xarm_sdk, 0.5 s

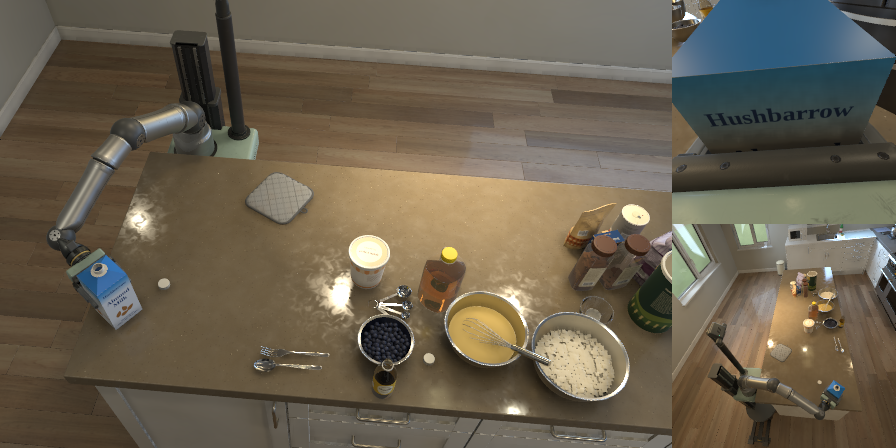R 800 -45 1024, 59 76 -26, 79 -61 0, 98. Base. Camera 1631 602 2459, -62 -2 -79, -7 100 3
arm.set_servo_cartesian([800.3, -45.2, 1023.5, 179.8, -75.1, 52.3])
arm.set_gripper_position(757)
base.move(0.0, 0.0, 0.0)

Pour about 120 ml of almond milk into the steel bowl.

arm.set_servo_cartesian([800.3, -45.2, 1023.5, 179.9, -75.1, 52.2])
arm.set_gripper_position(672)
